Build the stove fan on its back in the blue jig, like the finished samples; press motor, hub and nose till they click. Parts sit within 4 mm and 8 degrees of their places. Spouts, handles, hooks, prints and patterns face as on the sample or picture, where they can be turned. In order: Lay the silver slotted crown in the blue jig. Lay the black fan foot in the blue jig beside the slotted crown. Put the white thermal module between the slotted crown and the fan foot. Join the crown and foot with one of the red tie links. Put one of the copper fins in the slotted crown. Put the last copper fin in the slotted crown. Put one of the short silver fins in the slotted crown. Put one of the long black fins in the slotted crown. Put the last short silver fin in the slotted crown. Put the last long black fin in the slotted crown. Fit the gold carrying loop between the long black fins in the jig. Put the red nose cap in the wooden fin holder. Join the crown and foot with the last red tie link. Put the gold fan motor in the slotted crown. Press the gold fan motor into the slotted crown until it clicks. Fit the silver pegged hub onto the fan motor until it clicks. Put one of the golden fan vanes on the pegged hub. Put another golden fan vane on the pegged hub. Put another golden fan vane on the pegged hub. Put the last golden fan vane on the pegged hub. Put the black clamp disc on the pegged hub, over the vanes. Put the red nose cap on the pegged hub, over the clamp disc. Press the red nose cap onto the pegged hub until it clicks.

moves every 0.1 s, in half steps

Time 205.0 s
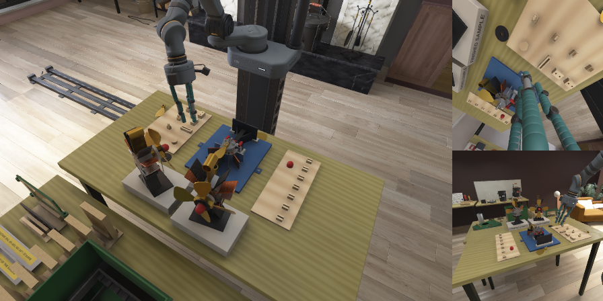C546 R465662448513595471432530567030e476561512

R430516603503552495500
R432516601502552494500
R433516599500552493500
R432514601499552494500
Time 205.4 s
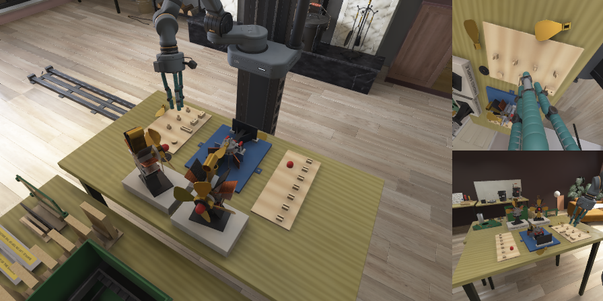C546 R451665467506594467461533586030e472557529

R432516601497552493500
R433518599496550492500
R435526589496548492500e473510559
R441536574496542492500
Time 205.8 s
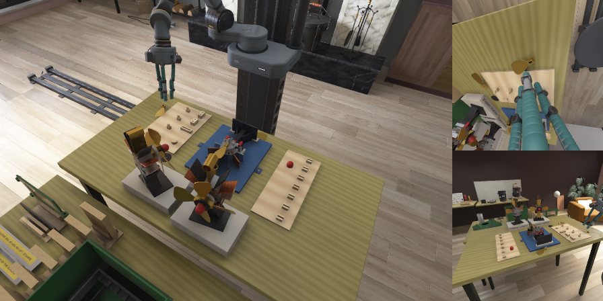C546 R435671491498593463502537593030e467557543

R460546540496528495500
R478548507498514499500
R493532495
R500510497
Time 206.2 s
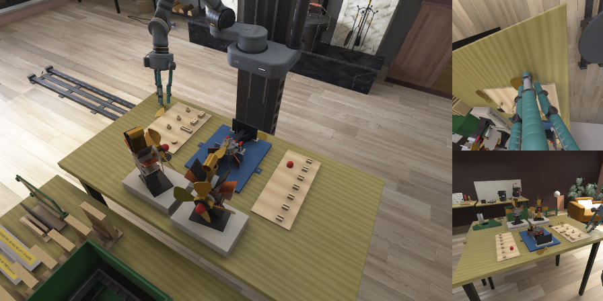C546 R431679494495592462512538592030e461563545

hold
hold
R497518490
R493532483503500500500
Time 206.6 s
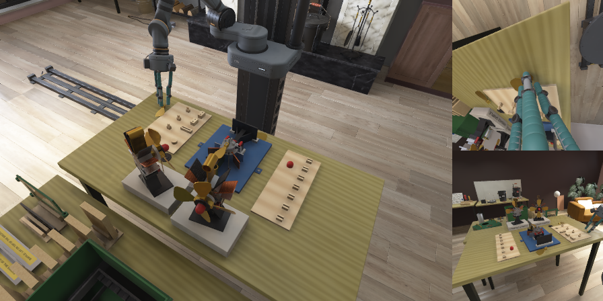C546 R431681493495593462512538592030e460564544

R494524488
hold
hold
R500502497499500502477
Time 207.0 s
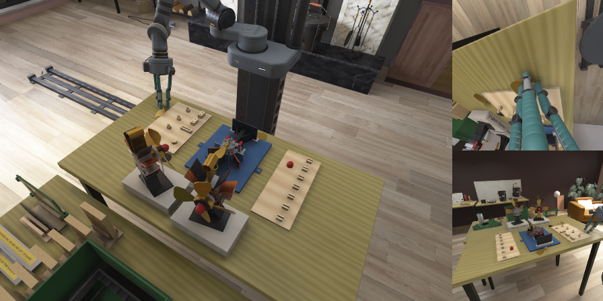C546 R430683492495593463512537592029e459566541

R500504497
hold
R497502498
hold
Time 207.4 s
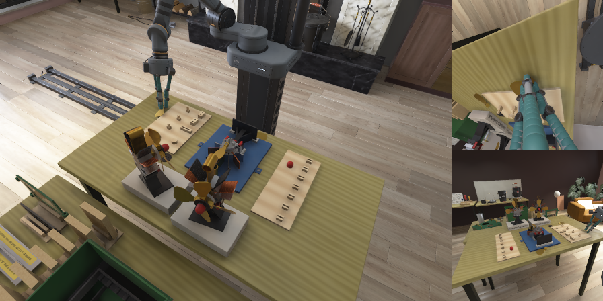C546 R430683492495593463512537592016e459566541

hold
hold
hold
R502472501
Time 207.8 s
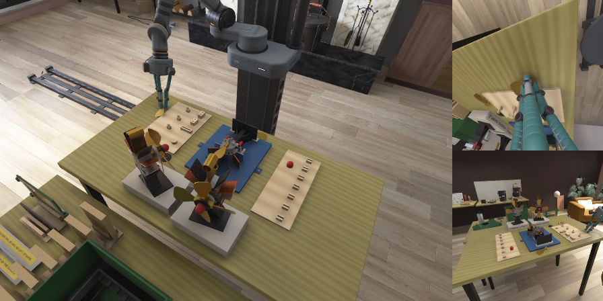C546 R430683492495593463512537592015e459566541

R504444498501498498500
R519432484503492500500
R534438465504486501500
R553452449506478502500
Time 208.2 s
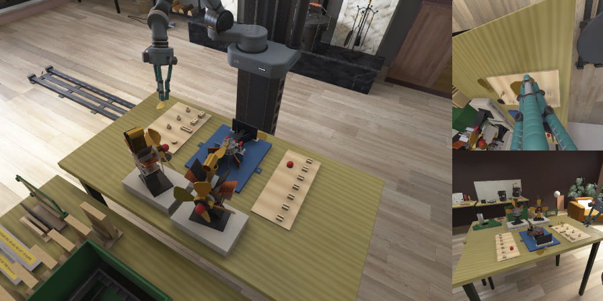C546 R435669487497593464504536593015e466557541

R566466437506472502500
R571476430506470502500
R572482428504470501500
R573484427503470500500
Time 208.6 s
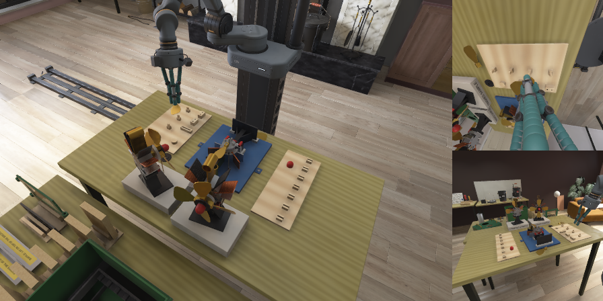C546 R451664471504595468483532593015e473555532

R575482428503468500500
R574482430503468500500
R572484428502468501500
R573484427500468500500
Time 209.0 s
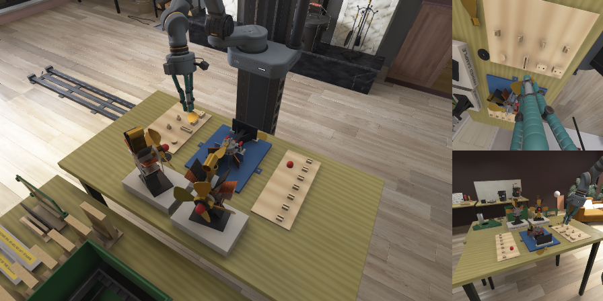C546 R467660455511595472460530587015e479555521

R575484428501470498500
R574484430501470498500
R572484428498468499500
R572484428497468498500
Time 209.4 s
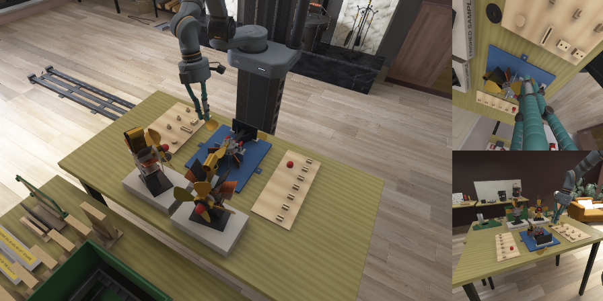C546 R483656439518596476441530575015e484558509

R572484428498470496500
R575484428498470496500e521528442
R573488427497470498500
R570498432497470498500
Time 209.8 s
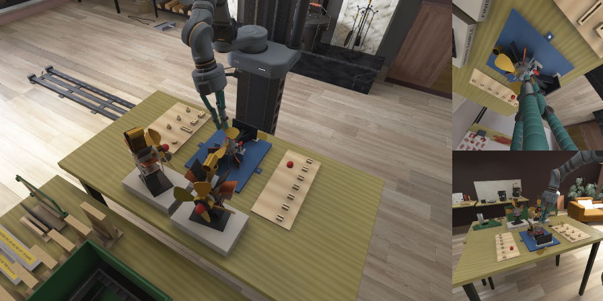C546 R499653424525595481426532559015e490563495

R564510437495474497500
R544528455497482498500
R523536477497490498500
R507524493
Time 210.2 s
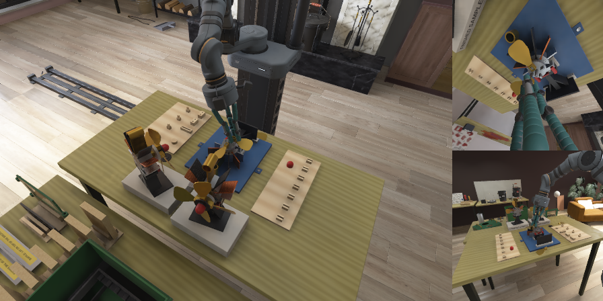C546 R508659415529594483420534549015e493570484

hold
R497500500
hold
R500502500
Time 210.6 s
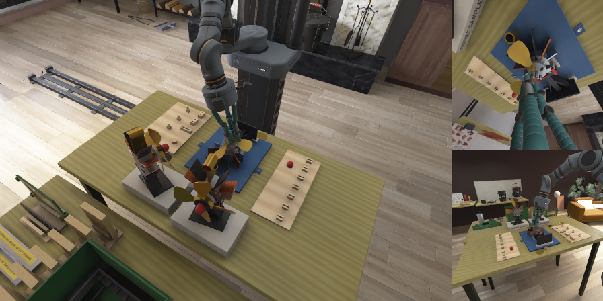C546 R507660415529594482420534549015e493570484

R500506500502504497500
R500512500503508495500
R500514497
R498512499501502498500
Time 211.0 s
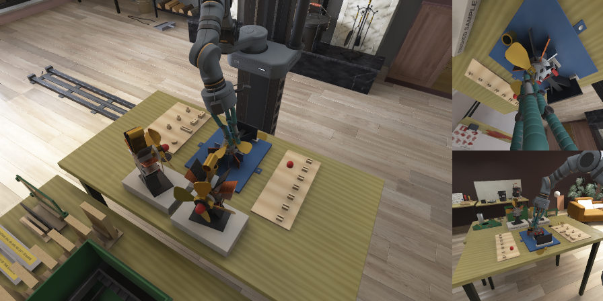C546 R507662415530594482422535552015e493571483

hold
R500502500
hold
hold
R500504500
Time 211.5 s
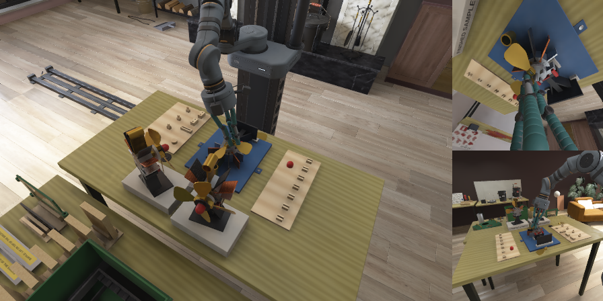C546 R507663415531594483423535553015e492572482

R500508500
R500508500
hold
hold
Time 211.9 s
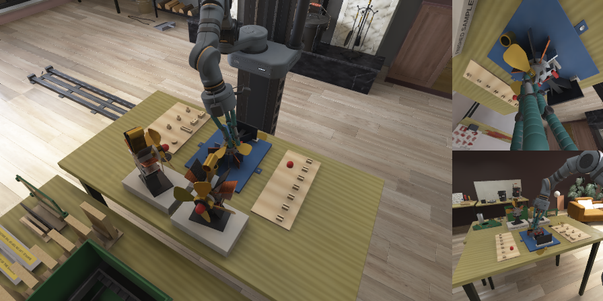C546 R507664415531594482423535552015e492572482

R500500500500500500510
R500500500500500500509
hold
hold
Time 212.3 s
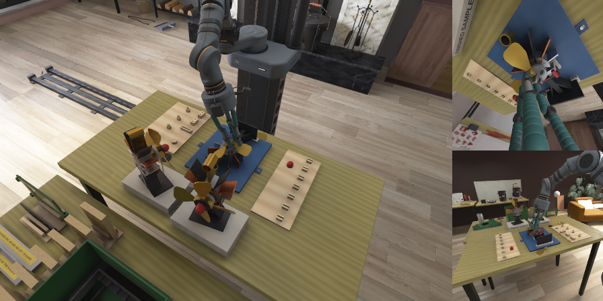C546 R507664415531594482422535552024e492572482

hold
hold
R497472500
R492446501
R465438505498500503500
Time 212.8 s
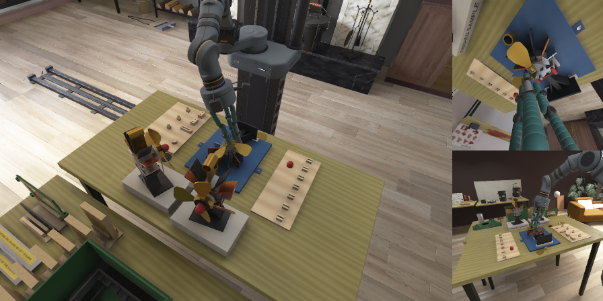C546 R506658415531594482423535553024e492570484

R435446506497502508500
R411466506495502511500
R401484509494502513520
R398494509492502511500
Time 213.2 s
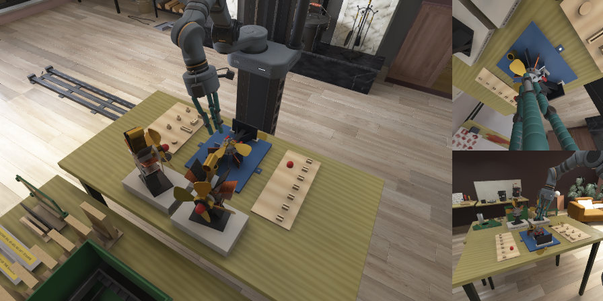C546 R489650417523595478421531552024e487567489

R397496508492502511500
R397498508494502513500
R397500508494502513500
R399498508494502513500
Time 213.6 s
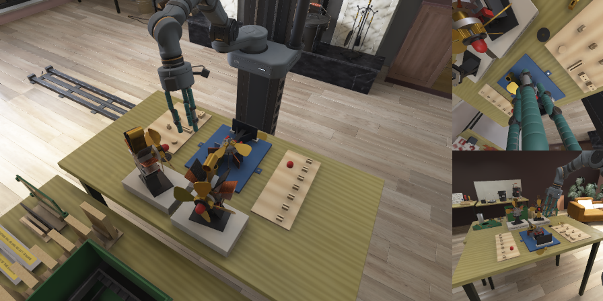C546 R466649419515595473419527552044e478568492

R398498509494504513500
R397498508492504511500
R397500508492502511500
R398506509494502513500
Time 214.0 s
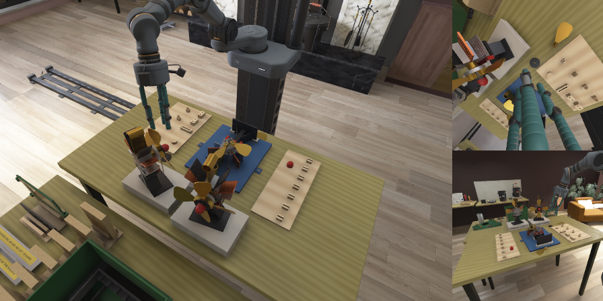C546 R443649421506594468418523552044e469571495

R402516507494502513500
R416534505493502510500
R434552503494502508500
R462568502e475530504
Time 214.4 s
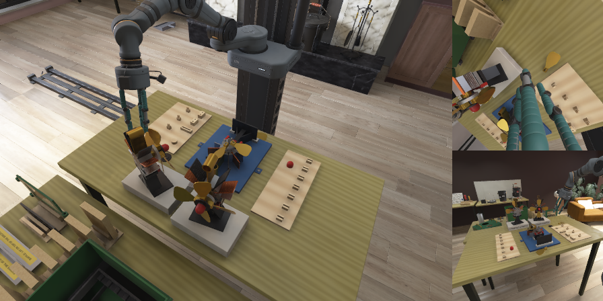C546 R425656423499593464417519552044e461577495

R487576501498500503500e482530502
R498570499
R503556500
R503530500
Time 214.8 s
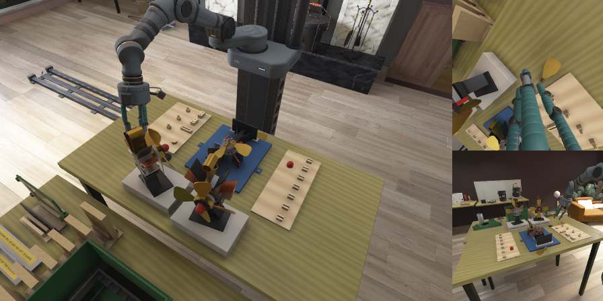C546 R423671423498593463417519552044e458583495

R502510501
hold
hold
hold
hold
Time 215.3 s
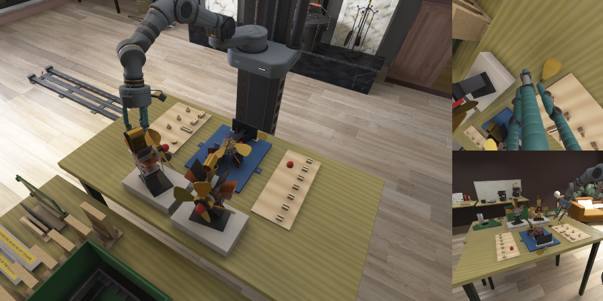C546 R423672423497593463417519552044e458583495

R497512498
R493524495
R493528495
R500522497
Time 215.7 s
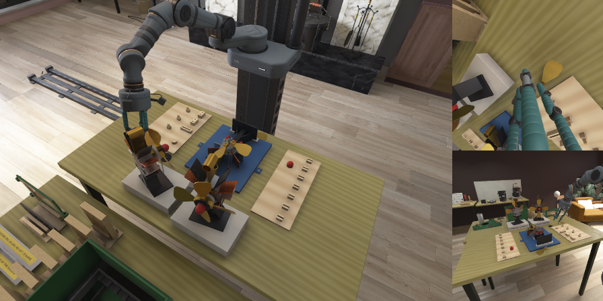C546 R422676422498593463417519552044e457586494

R500512500
hold
hold
hold
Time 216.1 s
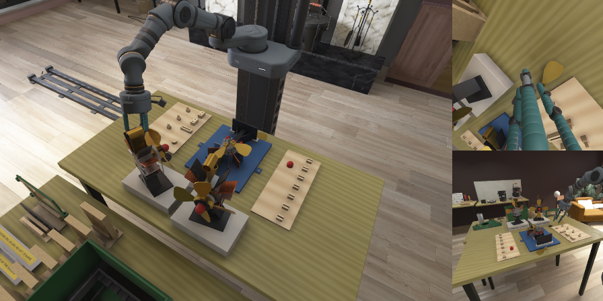C546 R422678422498593463417519552044e457586493

R500502500
hold
R500504500
hold
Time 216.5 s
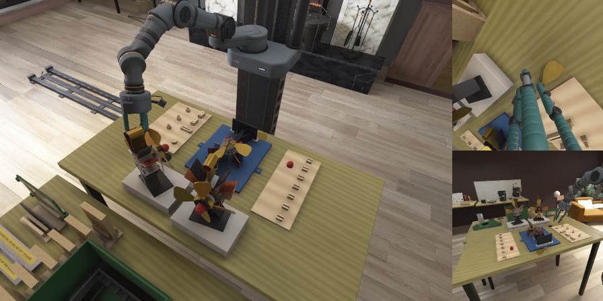C546 R422678422497593463417519552044e457586493

R498506499
R498504499
hold
hold
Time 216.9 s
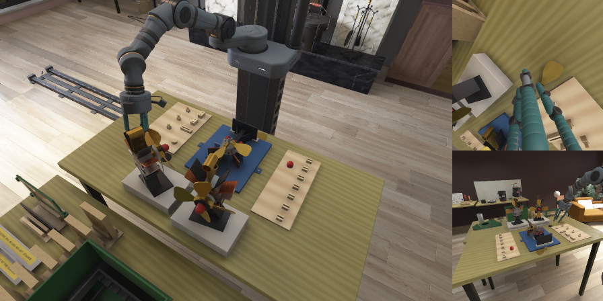C546 R422678422498593463417519552044e457586493

hold
R499504492
R499504484
R499502484
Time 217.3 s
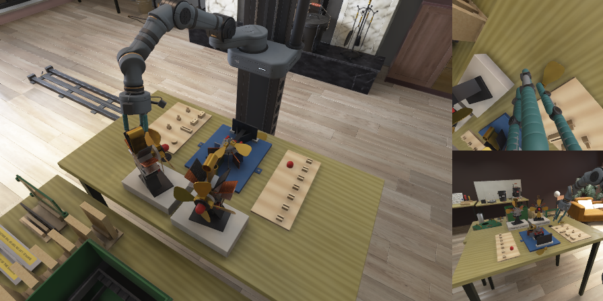C546 R422678421498593463417519552044e457587492

R499498487
R501484491
R501474496
R500480500
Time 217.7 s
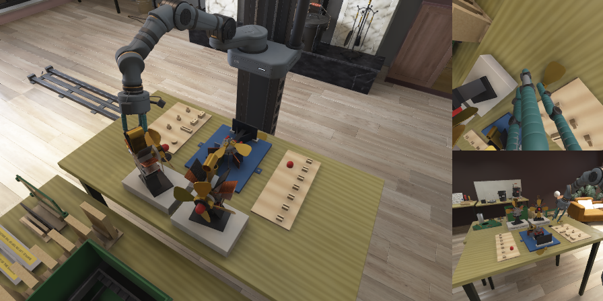C546 R422675419498593463417519552044e457587491

hold
hold
R498500499
hold
hold
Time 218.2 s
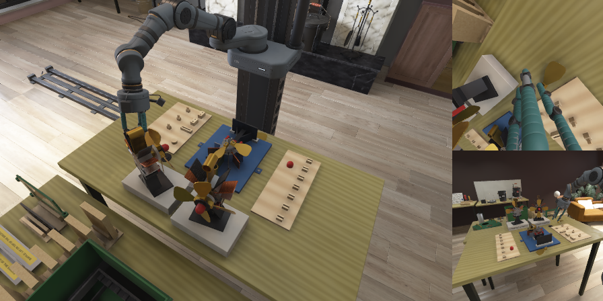C546 R422674419497593463417519552044e457586491

R500510500
R500518500
R500516500499502494500
R497508500498502489500
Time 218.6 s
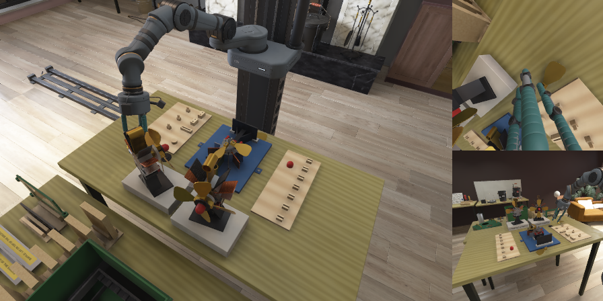C546 R422677419499593463417520552044e456588491

R493504503495500482500
R493502503494500477500
R492502501494500474500
R493502500494500474500
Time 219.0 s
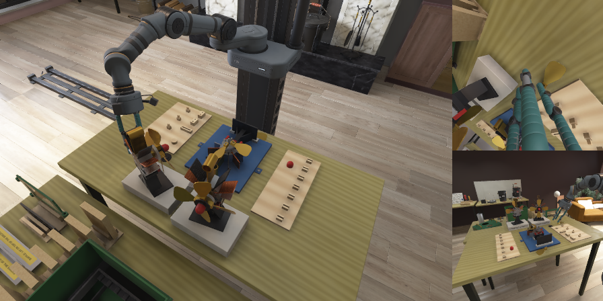C546 R421677420513590459422535552044e450596491

R493502500494500474500
R493500500494500477500
R496500499496500485500e481588489
R500498500499500492500e495572489
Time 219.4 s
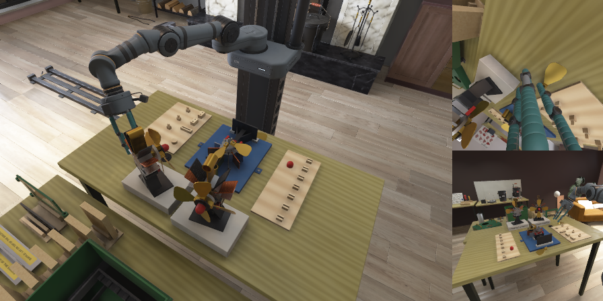C546 R419677420528585456429549550044e444613490

R504490498e506526487
R502484497e511478491
R504490498e510474497
R500496500e504490501
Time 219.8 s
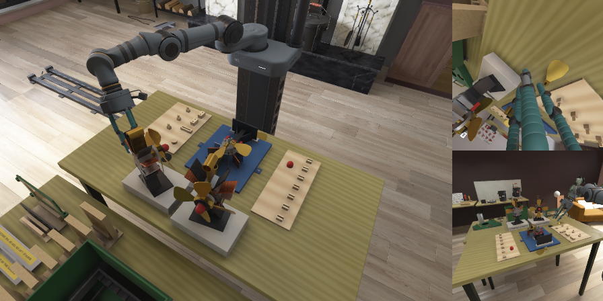C546 R420675419529585455429551550044e445613488

R497502500500500500500e503500502
Re502500501
hold
hold
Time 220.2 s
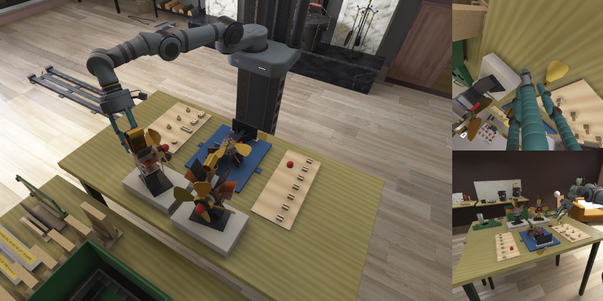C546 R420675419529585455429551550044e445613488

R500500500
hold
R500494500500496503500
R500482500500490510500
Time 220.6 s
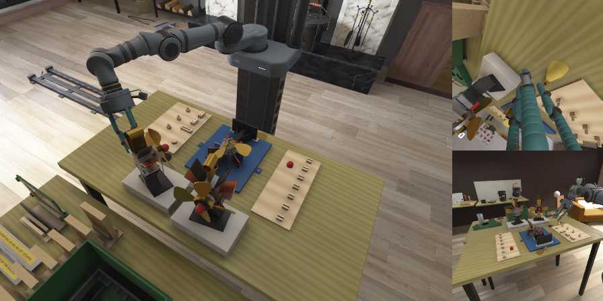C546 R420674419529585456427549548044e445613488

R500480503502480521500e520444485
R505492506506468533500e537410482
R510502510507460539500e544410482
R509506511509456540500
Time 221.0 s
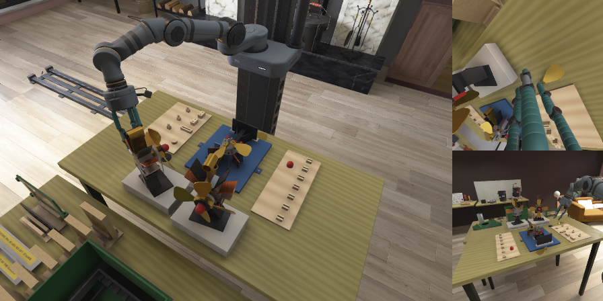C546 R421672421517592465408527528044e452598485

R505506511511456540485
R508506510515454538500
R508506510516454536500
R508506510518454534500
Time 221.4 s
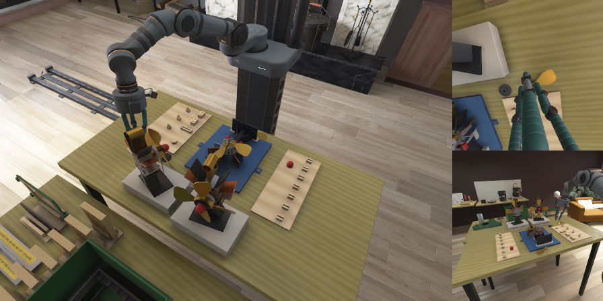C546 R422674423499597478400498495029e461588481

R508506510521454532500
R508506510523454530500
R508508510524454529500
R506508512528454527500
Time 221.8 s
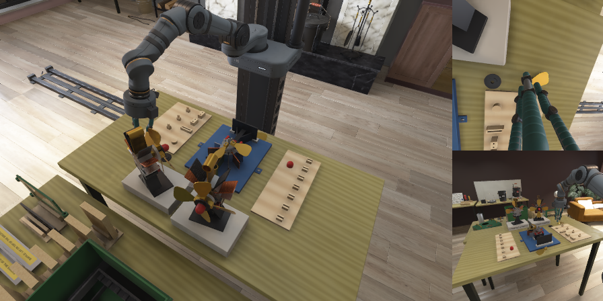C546 R424675425483598491411481459029e470584477

R508508510529454525500
R506510509530454523500
R503512510528462520500
R500514507522474513500
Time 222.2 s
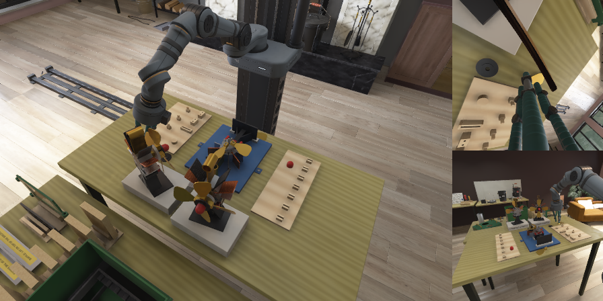C546 R425678427468595504432480429029e477585471

R498514506514484508500
hold
hold
hold
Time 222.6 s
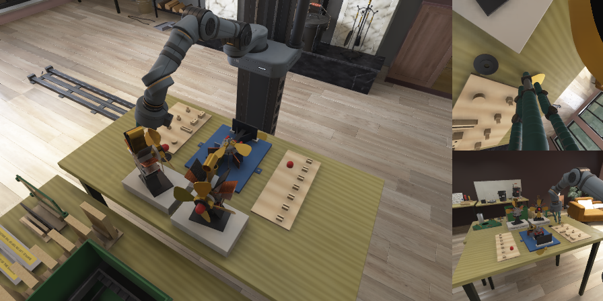C546 R424679428466594506436482425029e478587470

hold
R492518501501502498500
R483530503
R484524501501502498500
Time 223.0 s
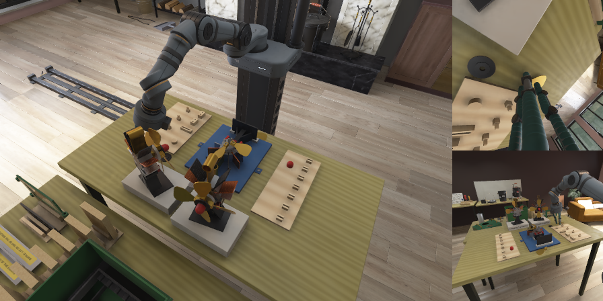C546 R422683428467594507435483426029e476590469

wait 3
R500502500500500500490
R500502500500500500490
R500502500500500500490
hold
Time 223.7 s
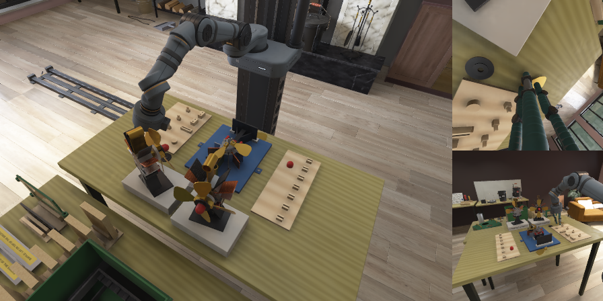C546 R422683428467594507435483426029e476591469

hold
hold
R498500499500500500482
hold
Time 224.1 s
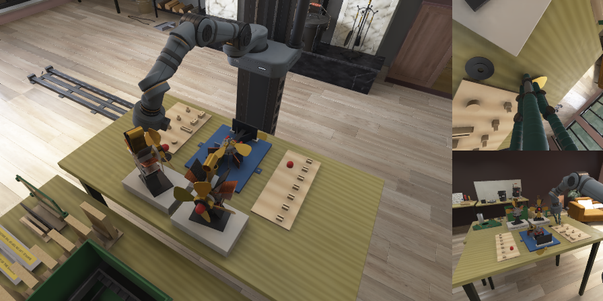C546 R422683428467594508435483426019e475591469

hold
hold
hold
R508480499
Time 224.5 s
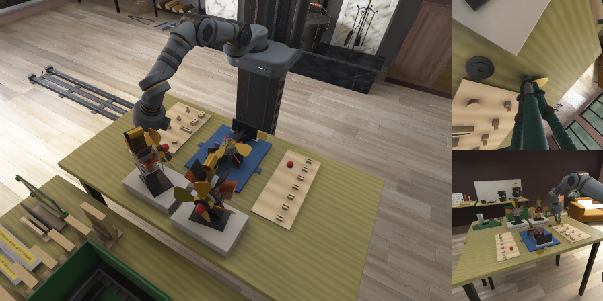C546 R422682428467594508435483426016e476591469

R521456498497502500500
R548446494498506503500
R575452494499510504500
R592462491499512504500
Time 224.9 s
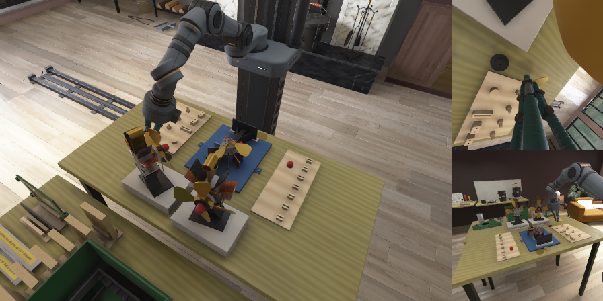C546 R434672427465593507432480430015e483581470

R598468493499514504500
R598468493498514506500
R598468493497514505500
R599470491497514505500
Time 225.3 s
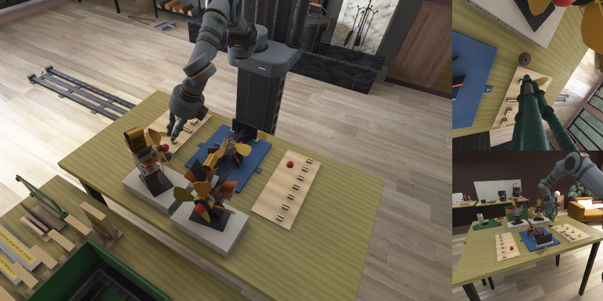C546 R456665425462592509426475438015e499573470

R598470493499514504500
R598470493499512504500
R596470492497512505500
R596472492497514505500
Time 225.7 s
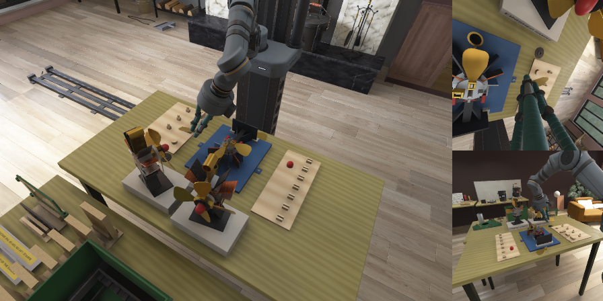C546 R477658423459591510421471446015e513569470

R598474493497514505500
R596484492497512505500
R589498492497510505500
R561518494498508503500
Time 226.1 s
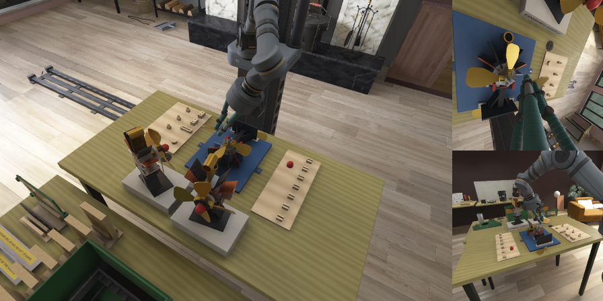C546 R498656421457589512418466454015e527569468

R531534497499504502500
R510526500500502500500
R502510501
hold
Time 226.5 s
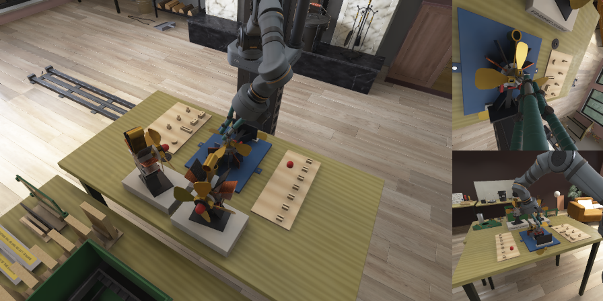C546 R500660421456589512417466455015e530571466

hold
R497502498504502498500
R497508498511506495500
R498510499512506494500
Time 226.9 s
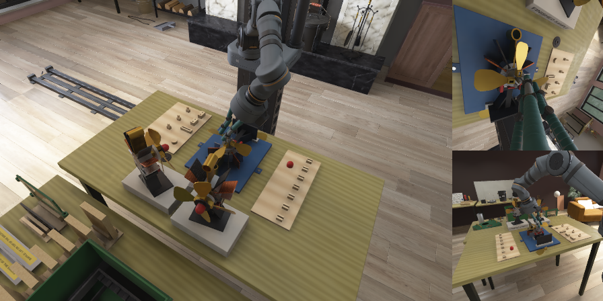C546 R499661421459589518415470456015e529574464

R500510497508504496500
R500508500
R500506500
R500504500
